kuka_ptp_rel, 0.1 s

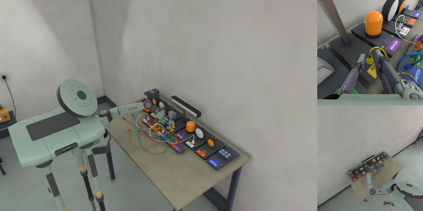R joints -65 87 80 95 70 51 28, 861 14 76, 50 -62 -60, -78 -63 0, 24. Torso joints 615. Base. Camera -176 -1238 1301, 49 68 -55, 80 -60 -1

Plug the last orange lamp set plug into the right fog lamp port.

PTP_REL {A1 0.46, A2 1.89, A3 -1.72, A4 -2.02, A5 -2.42, A6 4.34, A7 1.72}
